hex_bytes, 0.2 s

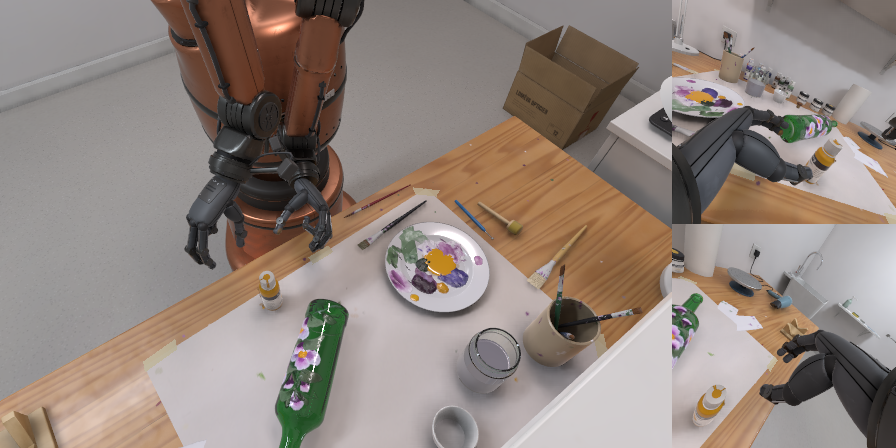R -170 569 352, 9 94 -32, -70 -17 -70, 45, tips 12 11 104, 20 68 105, 5 68 105, -8 34 55. L -69 647 431, -45 26 -86, -89 0 46, 61, tips 13 -3 105, 20 -76 105, 5 -76 105, -8 -34 55. Camera 1490, 0 82 58, 100 0 0

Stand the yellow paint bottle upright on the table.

done
